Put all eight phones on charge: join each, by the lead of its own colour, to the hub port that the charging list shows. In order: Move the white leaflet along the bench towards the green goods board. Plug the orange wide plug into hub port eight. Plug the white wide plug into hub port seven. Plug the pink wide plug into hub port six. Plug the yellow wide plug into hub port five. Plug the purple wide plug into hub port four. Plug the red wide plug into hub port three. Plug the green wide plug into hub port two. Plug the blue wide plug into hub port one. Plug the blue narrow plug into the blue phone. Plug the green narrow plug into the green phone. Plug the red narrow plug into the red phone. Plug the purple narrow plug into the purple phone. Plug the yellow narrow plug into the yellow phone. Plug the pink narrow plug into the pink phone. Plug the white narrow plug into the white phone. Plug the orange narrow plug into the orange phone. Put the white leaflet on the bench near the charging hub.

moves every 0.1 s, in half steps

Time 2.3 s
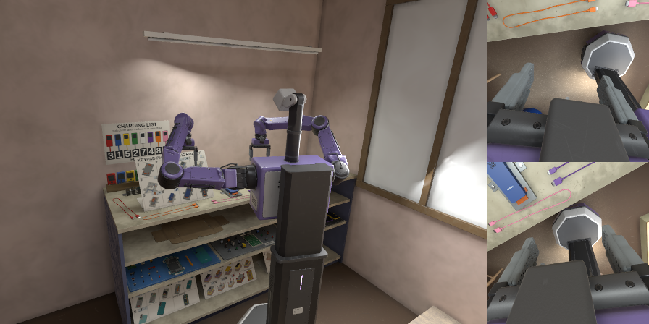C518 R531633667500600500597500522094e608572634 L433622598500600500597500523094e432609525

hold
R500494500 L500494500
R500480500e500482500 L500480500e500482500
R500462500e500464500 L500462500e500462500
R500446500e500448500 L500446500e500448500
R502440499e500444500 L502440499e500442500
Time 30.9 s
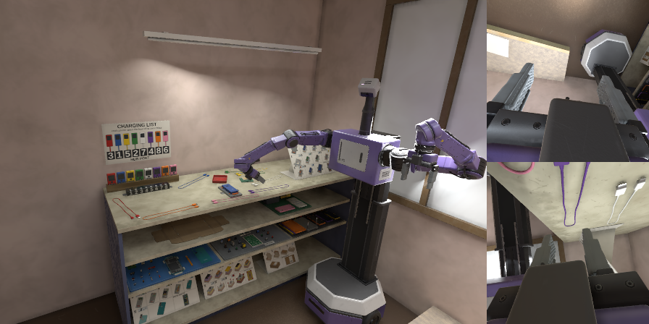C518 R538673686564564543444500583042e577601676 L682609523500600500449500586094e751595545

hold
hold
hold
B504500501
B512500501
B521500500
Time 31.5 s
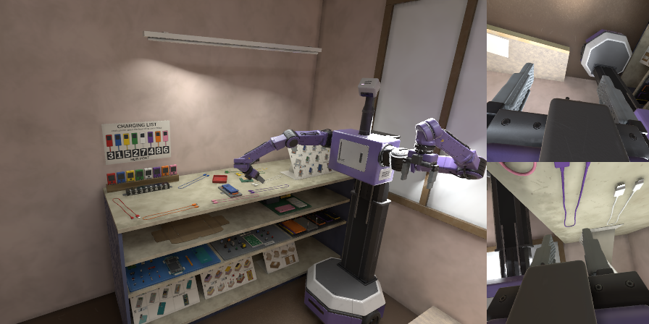C518 R537673685563565543444500583042e575601675 L681608523500600500449500586094e750595544

B530500499
B539500500
B548500500
B555500500
B560500500
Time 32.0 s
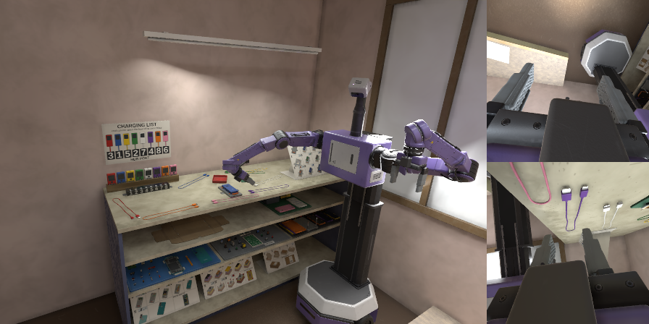C518 R521673676563564543444500583042e558600665 L666608514500600500449500586094e732595533

B565500500
B570500500
B573500500
B575500500
B575500500
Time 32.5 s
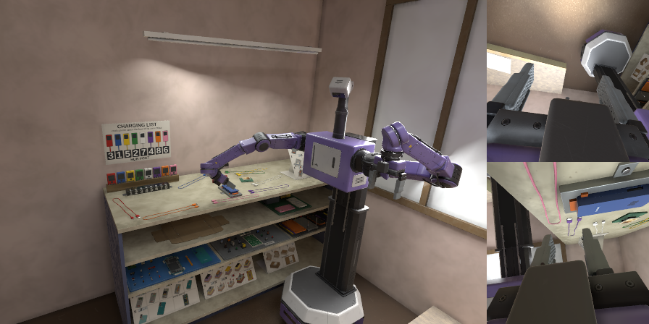C518 R488673656563564543444500583042e527601647 L632609494500600500449500586094e702595515

B575500500
B573500500
R501500502 B571500500
B567500500
B562500500
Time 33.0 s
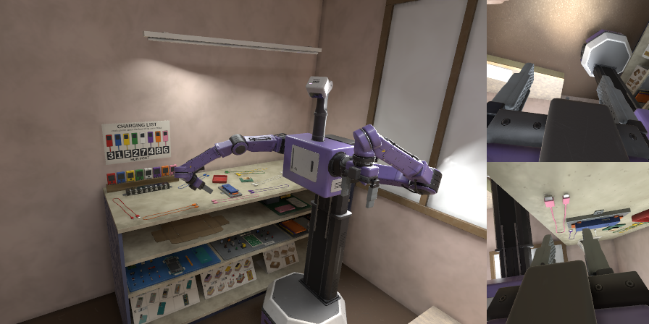C518 R457673637563564543444500583042e496601628 L601609475500600500449500586094e670595497

B555500500
B548500500
B540500500
B532500500
B524500500
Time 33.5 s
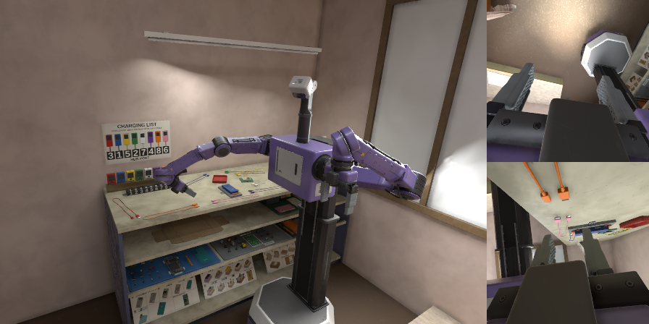C518 R436673626564564543444500583042e476601617 L580609463501600500449500586094e650595485

B515500500
hold
hold
hold
hold
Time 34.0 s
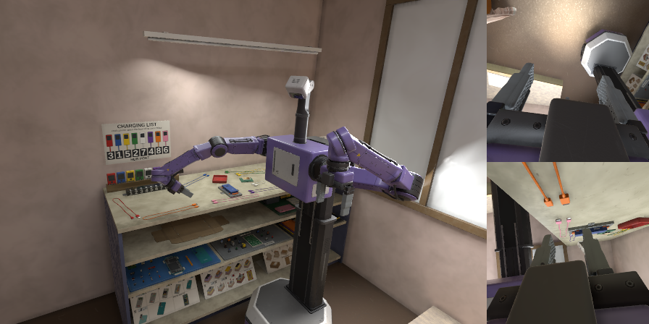C518 R434673624563564543444500583042e472601615 L578608462500600500449500586094e647595483

hold
R502526503500500500481
R510550510
R520572520
R523574523
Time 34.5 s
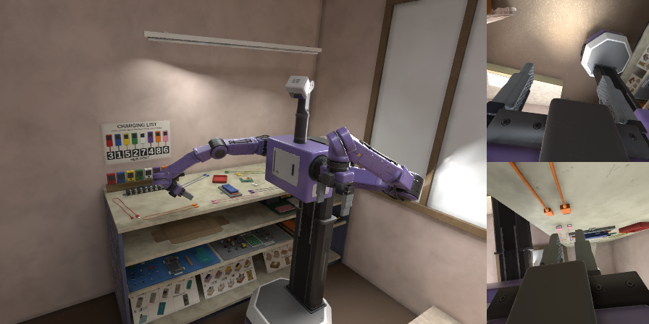C518 R435680625563564543444500583023e472603615 L578609462500600500449500586094e647595483

R520564520
R512546513e497512512
R506530505e494512515
R501522502e496514511
R500516500
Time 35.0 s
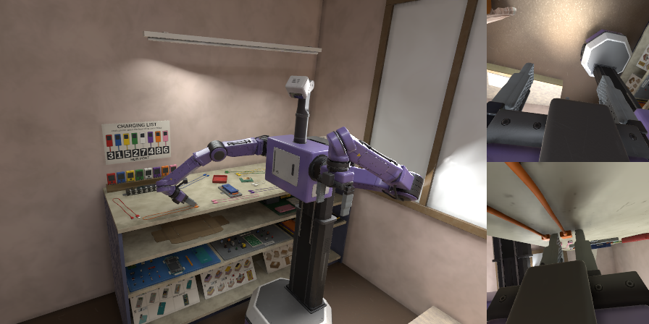C518 R438690628563564543444500583023e471607618 L578609462500600500449500586094e647595483

R500514500
hold
hold
hold
R500508500
R500502500
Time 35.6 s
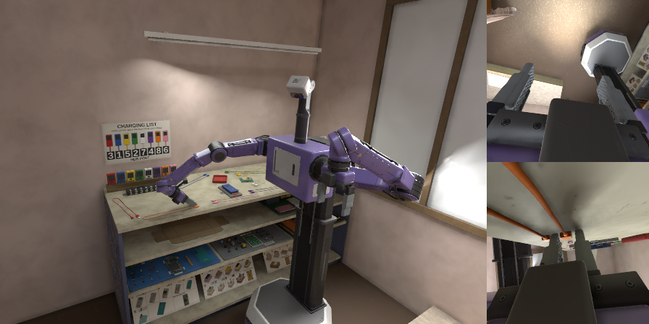C518 R438690628563564543444500583022e471609618 L578609462500600500449500586094e647595483

hold
R500506500500500500478
hold
hold
hold
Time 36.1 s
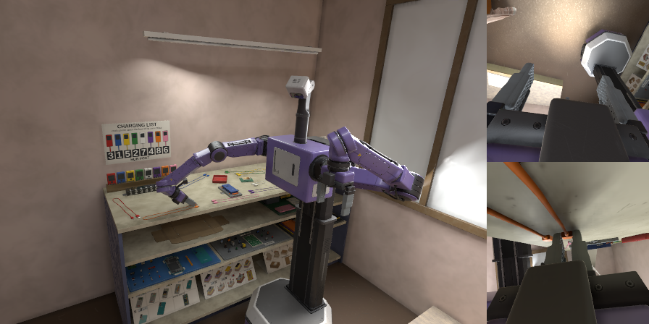C518 R438690628564564543444500583015e471608618 L578609462500600500449500586094e647595483

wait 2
R500492500
R500476500
R498452501498498501500
R500436503497496500500
R496440505492490496500
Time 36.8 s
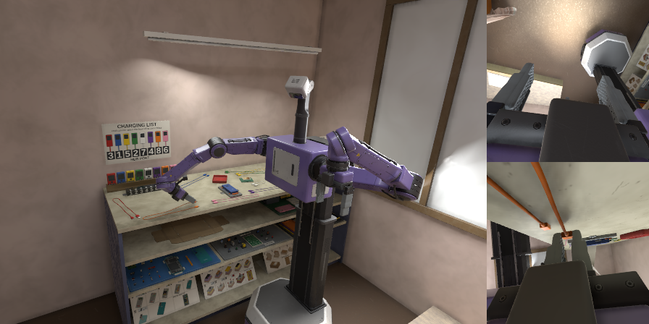C518 R438684628563565543443500582015e472601617 L577608462500600500449500586094e647595483

R491456512484480492500
R482476519473464488500
R475488527465452484500
R469492531460440480500
R468494534457436477500e498482517
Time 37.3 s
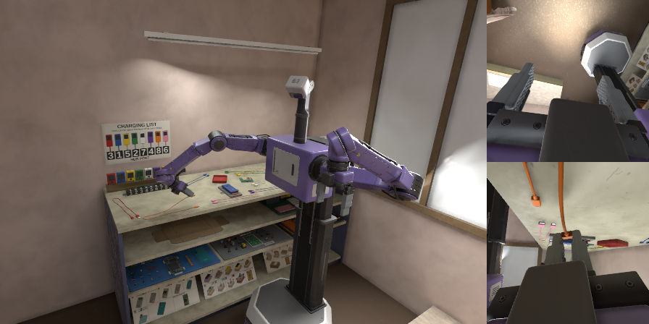C518 R434678632558568545427518566015e471593620 L577609462500600500449500586094e647595483

R467492535457432477500
R467492535459430476500
R465492534462428476500
R465494534463428475500
R465494534465428474500
